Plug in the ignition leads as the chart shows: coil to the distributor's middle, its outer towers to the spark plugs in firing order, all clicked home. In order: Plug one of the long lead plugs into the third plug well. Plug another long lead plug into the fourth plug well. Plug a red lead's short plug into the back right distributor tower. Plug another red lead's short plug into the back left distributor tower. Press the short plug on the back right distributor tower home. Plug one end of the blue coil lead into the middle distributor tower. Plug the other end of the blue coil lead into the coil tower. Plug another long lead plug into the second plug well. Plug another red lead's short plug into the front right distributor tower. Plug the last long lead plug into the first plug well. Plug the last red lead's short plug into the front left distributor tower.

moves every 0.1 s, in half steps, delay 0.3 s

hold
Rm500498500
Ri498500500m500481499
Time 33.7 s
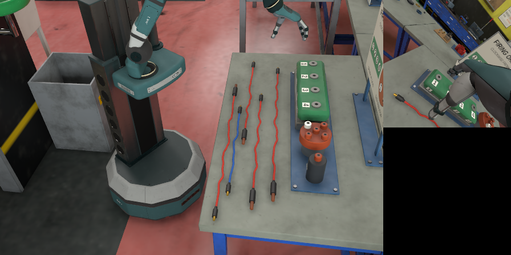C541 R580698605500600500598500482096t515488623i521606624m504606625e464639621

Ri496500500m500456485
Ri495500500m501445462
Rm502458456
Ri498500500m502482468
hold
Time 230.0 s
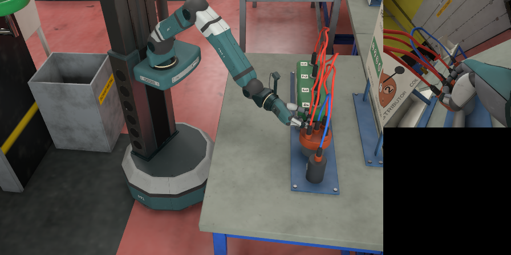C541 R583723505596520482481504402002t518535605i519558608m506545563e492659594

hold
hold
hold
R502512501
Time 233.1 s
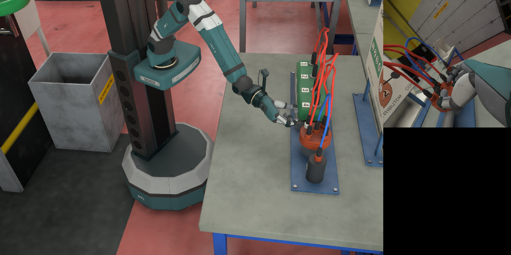C541 R572720507596521479477505403014t517526607i518567608m506543574e486653598

R441490528490502513500t499494500i499506499
R429484542484500521500
R424480548481500526500t499491503i499509503
R424480551480498527500t499495501i499506501
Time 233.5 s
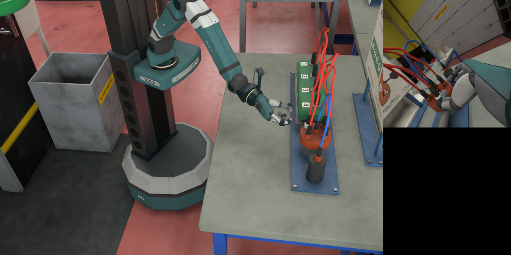C541 R566719509595523477476502403019t517523607i517570608m506543574e483651599

R430482550480498527500t499491508i499511511
R435482546481498526500i499505505
R448486536486500522500t500492511i500506512
R464490525491500516500t500494509
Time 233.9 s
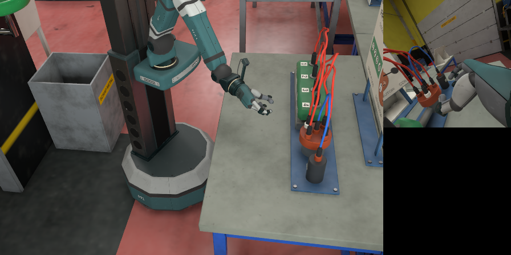C541 R548715520588538473478482404033t516514610i515581612m506543574e472640611

R482496514t500496507i500504506
Ri500502502
hold
Rt500499500
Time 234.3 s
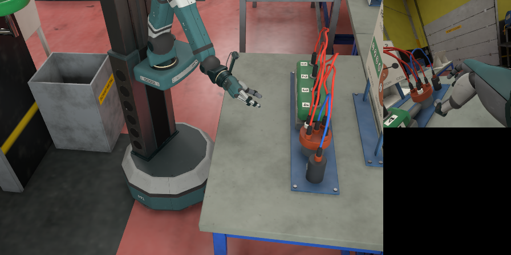C541 R540713526584545470481472406045t515505622i515588623m506543574e466636617

hold
hold
hold
hold
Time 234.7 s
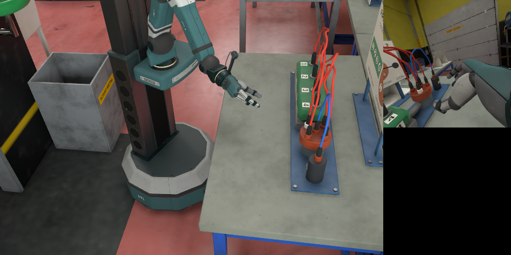C541 R540713526584546470481472406046t515505623i515589624m506543574e466636617

hold
hold
hold
hold
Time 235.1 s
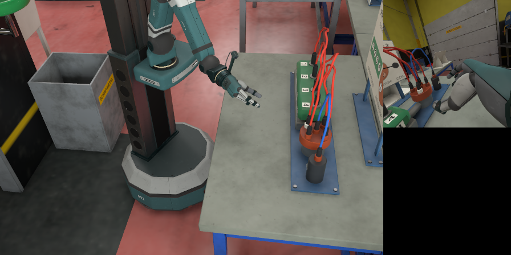C541 R540713526584546470481472406047t515504623i515589624m506543574e466636617

hold
hold
hold
hold
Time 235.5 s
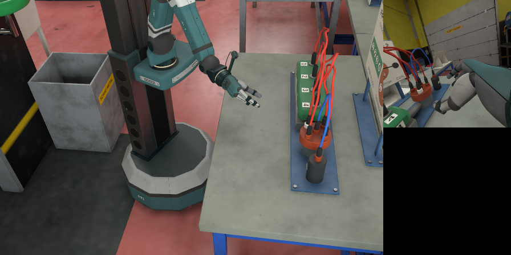C541 R540713526584546470481472406047t515504623i515589624m506543574e466636617

done
